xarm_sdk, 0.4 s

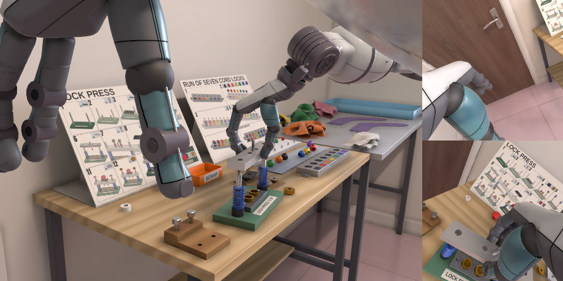R 711 -181 152, 0 0 -100, 100 3 0, 34, tips 21 32 153, 34 86 154, 9 86 154. L 598 428 306, 0 0 -100, -100 0 0, 119, tips 22 14 152, 30 -130 154, 6 -130 154. Base. Camera 396 625 387, 45 -86 -24, -88 -47 2
right.set_servo_cartesian([710.9, -181.3, 151.7, -179.9, 0.0, 91.9])
right.set_gripper_position(245)
right.move_thumb(21.4, 31.5, 152.9)
right.move_index(33.7, 86.2, 153.9)
right.move_middle(9.3, 86.2, 153.9)
left.set_servo_cartesian([598.4, 428.3, 306.1, 179.9, 0.0, -89.9])
left.set_gripper_position(850)
left.move_thumb(21.5, 13.6, 151.9)
left.move_index(29.9, -129.6, 153.6)
left.move_middle(5.8, -130.2, 154.5)
base.move(0.0, 0.0, 0.0)

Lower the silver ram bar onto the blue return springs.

right.set_servo_cartesian([711.3, -181.3, 127.8, -180.0, 0.0, 91.9])
right.set_gripper_position(141)
right.move_thumb(23.4, 55.3, 146.1)
right.move_index(32.4, 74.4, 151.1)
right.move_middle(8.7, 74.3, 150.0)
left.set_servo_cartesian([598.1, 428.3, 306.3, 179.9, 0.0, -89.9])
